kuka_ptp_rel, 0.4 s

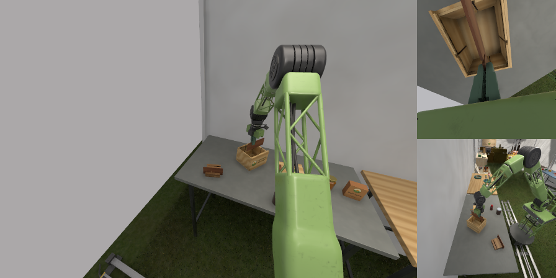R joints 4 41 94 0 45 53, 903 -57 171, 1 0 -100, -83 -55 0, 3. Torso joints 683. Base. Camera 29 199 775, 84 5 -54, 5 -100 0

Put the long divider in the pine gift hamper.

PTP_REL {A1 0.09, A2 1.30, A3 0.25, A4 -0.09, A5 -1.04, A6 -0.54}
GRIP(0.0)
